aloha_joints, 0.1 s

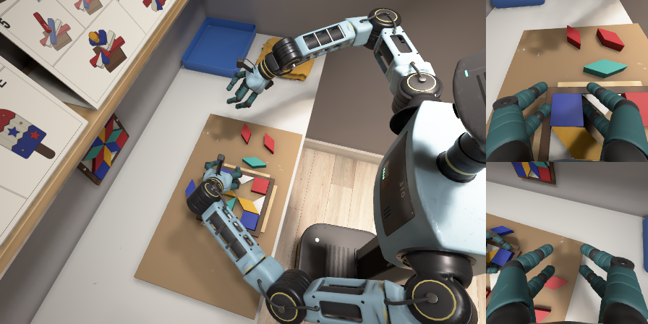R joints 79 80 -77 118 -112 52 -58, 556 -298 1033, 69 17 -71, 24 -97 -1, 38, tips 19 -27 131, 19 27 131, -19 27 131, -19 -27 131. L joints 54 8 -51 65 -99 70 -152, 547 -87 910, -2 -73 -68, -99 9 -8, 55, tips 19 36 131, 19 -36 131, -19 -32 130, -19 32 130. Torso joints 695. Base. Camera 369 333 1743, 13 -48 -87, -98 -20 -4
[0.940, 0.146, -0.886, 1.128, -1.723, 1.216, -2.651, 0.49, 0.019, 0.036, 0.131, 0.019, -0.036, 0.131, -0.019, -0.032, 0.130, -0.019, 0.032, 0.130, 1.382, 1.392, -1.345, 2.067, -1.959, 0.915, -1.018, 0.34, 0.019, -0.027, 0.131, 0.019, 0.027, 0.131, -0.019, 0.027, 0.131, -0.019, -0.027, 0.131, 0.695, 0.000, 0.000, 0.000]

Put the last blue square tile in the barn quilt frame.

[0.940, 0.146, -0.886, 1.127, -1.723, 1.215, -2.651, 0.51, 0.019, 0.036, 0.131, 0.019, -0.036, 0.131, -0.019, -0.034, 0.131, -0.019, 0.033, 0.130, 1.382, 1.393, -1.345, 2.067, -1.959, 0.915, -1.018, 0.34, 0.019, -0.027, 0.131, 0.019, 0.027, 0.131, -0.019, 0.027, 0.131, -0.019, -0.027, 0.131, 0.695, 0.000, 0.000, 0.000]
